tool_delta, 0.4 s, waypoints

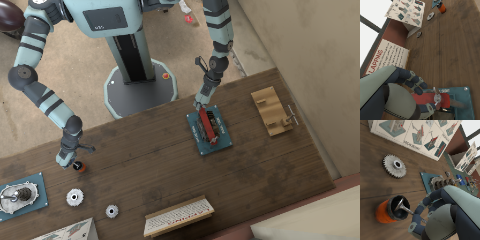R -485 1269 228, -4 100 3, -64 -1 -76, 0, tips 15 32 90, 17 44 92, 5 37 53, -8 36 47. L 59 1155 449, 1 100 0, 50 -1 87, 25, tips 12 -20 104, 20 -59 105, 5 -58 105, -9 -34 55. Base. Camera 1335, -2 95 31, 100 2 0

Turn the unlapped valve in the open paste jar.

R500499506501501501501t500504498i500496497m500500500r500500500 L500500500500500500499t500500500i500500500m500500500r500500500 B500500500
